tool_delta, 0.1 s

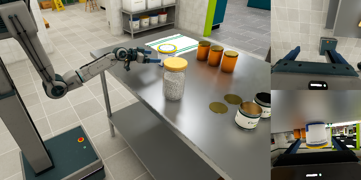R 82 486 1006, 89 28 36, -37 -2 93, 110. L -458 208 1437, 0 100 0, 54 0 -84, 110. Camera 1459, -3 58 81, 100 5 0

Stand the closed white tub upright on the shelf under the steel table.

R504500500499497498500 L500500500500500500500
